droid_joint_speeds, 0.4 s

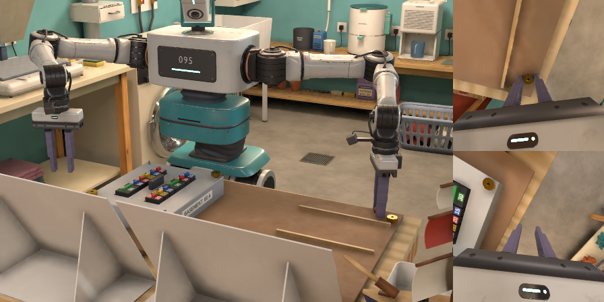R joints 102 37 -104 90 -81 84 -150, 508 -191 111, 0 0 -100, 37 -93 1, 37. L joints 88 118 -101 102 -92 78 -81, 197 625 26, -1 0 -100, -91 -42 0, 30. Torso joints 345. Base. Camera 1746 979 749, -83 -44 -34, -46 89 -1

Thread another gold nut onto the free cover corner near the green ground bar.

[0.00, 0.00, 0.00, 0.00, 0.00, 0.00, 0.00, 0.71, -0.01, 0.00, 0.04, 0.04, 0.00, 0.03, 0.08, 1.00, 0.000, 0.000, 0.000, 0.000]
